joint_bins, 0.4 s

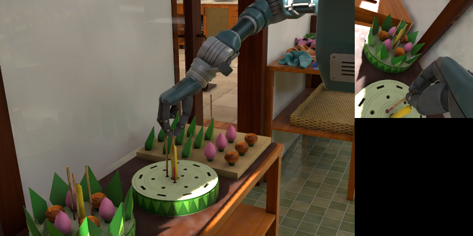R joints 85 38 -108 119 -137 37 -125, 456 56 198, 1 16 -99, 65 75 13, 0, tips 16 43 123, 16 60 126, 4 52 124, -10 40 66, -21 39 59. Torso joints 821. Base. Camera -67 937 601, 47 -81 -34, -87 -49 -4

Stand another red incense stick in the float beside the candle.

122 127 128 125 122 126 129 1 128 128 128 128 128 128 128 128 128 128 128 128 128 128 128 128 128 128 128
